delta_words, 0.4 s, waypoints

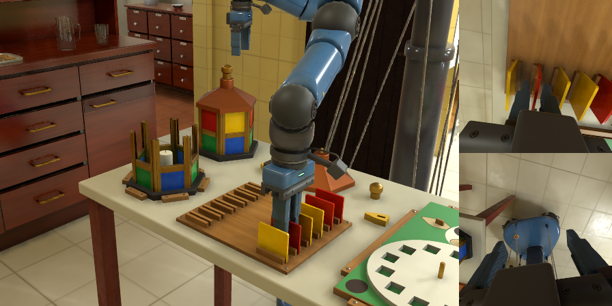R 40 321 1689, 0 100 0, 31 0 95, 94. L 108 475 823, 0 100 0, 67 0 75, 20. Base. Camera 526, 0 38 93, 100 -1 0

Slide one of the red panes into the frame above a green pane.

R right 0 L right 0 close 20 B500500500
